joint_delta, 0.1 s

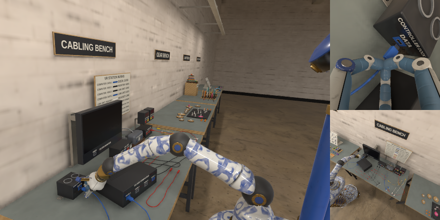R joints -2 60 7 63 135 -25 -67, 817 17 42, 62 -16 -76, 16 -93 33, 0, tips 0 -9 136, 7 1 134, -5 4 137. Torso joints 529. Base. Camera 206 747 702, 29 -92 -24, -95 -32 6

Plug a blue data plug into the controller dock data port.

R511504509495501501487531t500527474i471486465m528482459 B500500500
